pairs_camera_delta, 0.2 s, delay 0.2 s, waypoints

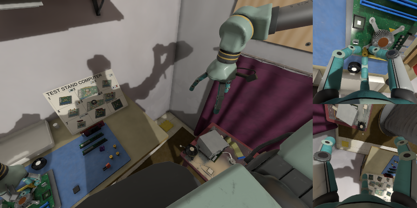R 220 -35 497, 0 70 71, -90 31 -31, 142, tips 0 -82 147, 71 41 147, -71 41 147. L -529 342 519, 0 70 71, -11 71 -70, 22, tips 0 19 147, 16 -10 147, -16 -10 147. Base. Camera 1474, 0 -70 -71

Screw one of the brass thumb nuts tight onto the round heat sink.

R: position x=+0 y=+0 z=+0 rotation rx=+0.1 ry=+0.0 rz=+0.0 | L: position x=+0 y=+1 z=+1 rotation rx=-0.1 ry=-9.2 rz=-9.3 grip=-1 thumb thumb_x=+0 thumb_y=-1 thumb_z=+0 index index_x=-1 index_y=+0 index_z=+0 middle middle_x=+1 middle_y=+1 middle_z=+0 | base forward=+0 left=+0 turn_left=+0.0
